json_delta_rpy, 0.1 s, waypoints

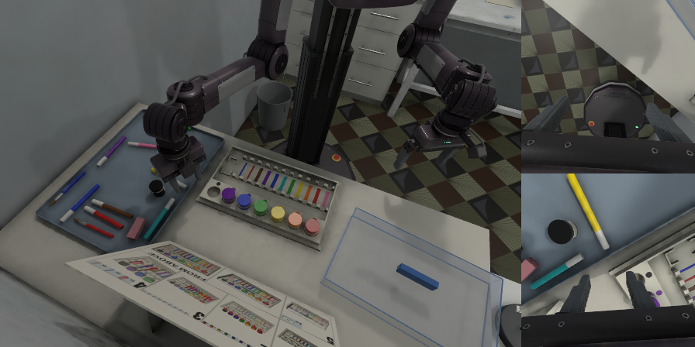R 404 -511 76, 0 1 -100, -52 85 0, 50. L 433 94 98, 0 0 -100, 0 -100 0, 110. Base. Camera 813 -396 670, -57 10 -82, 14 99 2

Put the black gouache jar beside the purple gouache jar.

{"right": {"position": {"x": -19.8, "y": -69.0, "z": 0.1}, "rotation": {"roll": -0.6, "pitch": 0.1, "yaw": -18.5}, "grip": 0.43}, "left": {"position": {"x": 0.1, "y": 0.8, "z": -0.2}, "rotation": {"roll": -0.1, "pitch": 0.0, "yaw": 0.0}}, "base": {"forward": -0.1, "left": -0.3, "turn_left": 0.0}}
